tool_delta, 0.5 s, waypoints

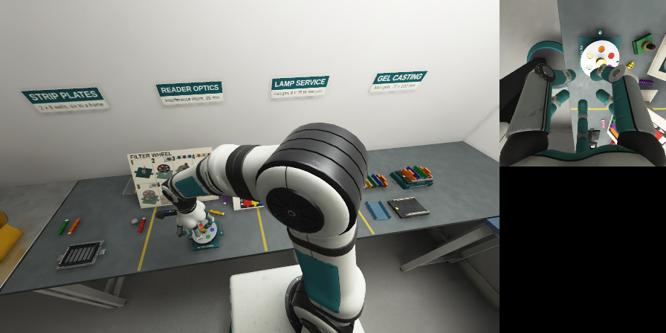R -202 642 310, 0 100 0, 71 0 70, 48, tips 0 -32 147, 31 -10 147, 19 26 147, -19 26 146, -31 -9 146. Base. Head -8 45. Camera 1686, 0 71 71, 100 0 0

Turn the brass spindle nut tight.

R494495491500499500501t500500500i500500500m500500499r500500500l500500500 B500500500
